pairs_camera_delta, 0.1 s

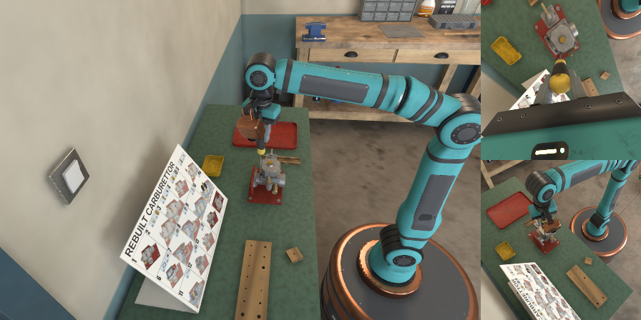R 67 -77 966, 4 74 67, 88 29 -38, 31. Camera 871, -4 -75 -66

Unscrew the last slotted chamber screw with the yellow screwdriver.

position x=+1 y=+0 z=+0 rotation rx=-2.0 ry=-25.0 rz=-22.2 grip=-9
